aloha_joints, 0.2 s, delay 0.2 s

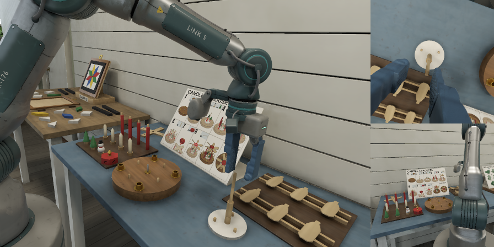R joints 53 25 89 0 66 -38, 373 -453 171, 0 0 -100, 27 96 0, 40. Torso joints 59. Base. Camera -133 -573 442, 84 44 -31, 48 -87 7
[0.924, 0.435, 1.552, 0.004, 1.150, -0.656, 0.45, 0.059, 0.000, 0.000, 0.000]

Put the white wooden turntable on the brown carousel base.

[0.928, 0.469, 1.594, 0.004, 1.074, -0.660, 0.45, 0.059, 0.000, 0.000, 0.000]
